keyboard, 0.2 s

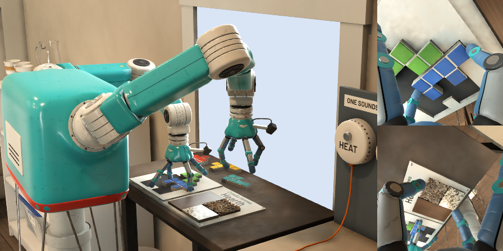R 126 536 1574, 0 100 0, -98 0 -22, 61, tips 0 -37 123, 96 0 108, 0 37 123, -96 0 108. L -42 673 1806, 0 100 1, 54 1 -84, 96, tips 0 56 123, 94 0 111, 0 -54 123, -97 0 107. Base. Camera 699, -1 26 96, 100 2 0

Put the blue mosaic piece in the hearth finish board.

L> x13 thumb 0 23 2 index -1 0 1 middle 0 -34 7 ring 1 0 1
